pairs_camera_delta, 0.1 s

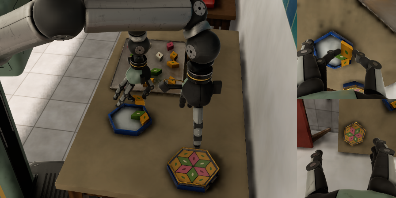R 120 59 927, -1 76 65, -3 -65 76, 126, tips 0 -75 145, 23 74 147, 0 74 147, -23 74 147. L -39 -9 1338, -2 76 65, 94 -20 26, 27, tips 0 24 145, 23 -85 142, 0 -21 147, -23 -88 141. Base. Camera 1741, 0 -76 -65

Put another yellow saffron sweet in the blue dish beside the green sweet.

R: position x=+0 y=-1 z=+0 | L: position x=+3 y=+11 z=-6 rotation rx=+0.0 ry=-0.9 rz=-0.9 grip=-15 thumb thumb_x=+0 thumb_y=-6 thumb_z=-2 index index_x=+0 index_y=+0 index_z=+0 middle middle_x=+0 middle_y=+10 middle_z=-3 ring ring_x=+0 ring_y=-4 ring_z=-3
